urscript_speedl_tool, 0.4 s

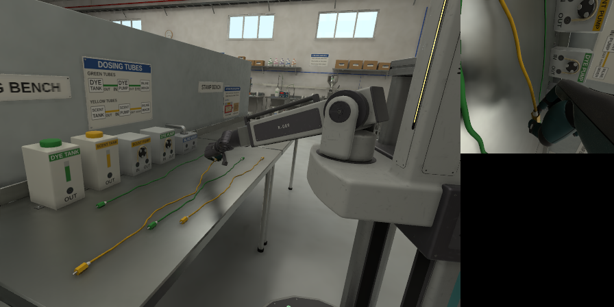R -49 389 1241, 27 60 75, -96 8 28, 0, tips 15 38 121, 16 63 122, 7 32 69, -8 29 63, -17 31 55. Base. Camera 443, 2 27 96, 100 -6 0

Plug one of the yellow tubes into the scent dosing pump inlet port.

speedl(in_tool([-0.023, 0.114, -0.085, -0.44, 0.10, -0.51]), a=5)
rq_move(255)
set_thumb([0.006, 0.031, -0.018])
set_index([0.006, -0.030, -0.012])
set_middle([0.000, 0.000, 0.000])
set_ring([0.000, 0.000, 0.000])
set_little([-0.002, 0.000, 0.003])
set_base([0.000, 0.000, 0.000])
